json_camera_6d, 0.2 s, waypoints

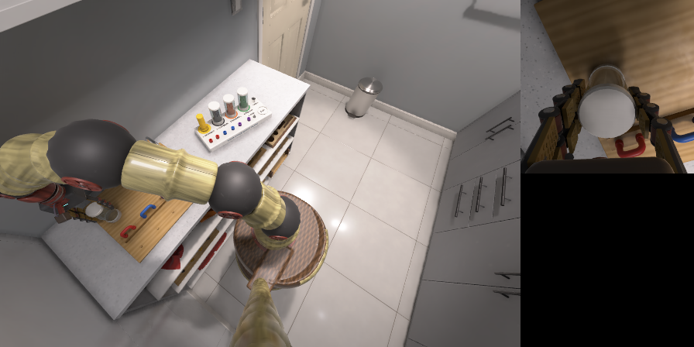R -629 149 710, 0 46 89, 79 -54 28, 55. Base. Camera 794, 1 -45 -89
{"arm": {"position": [-0.629, 0.149, 0.710], "rotation": [-0.611, -0.706, 0.358, 0.792, -0.542, 0.282], "gripper": 0.055}, "base": [0.000, 0.000, 0.000]}

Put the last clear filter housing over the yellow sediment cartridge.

{"arm": {"position": [-0.629, 0.141, 0.696], "rotation": [-0.611, -0.706, 0.357, 0.792, -0.542, 0.282], "gripper": 0.048}, "base": [0.000, 0.000, 0.000]}
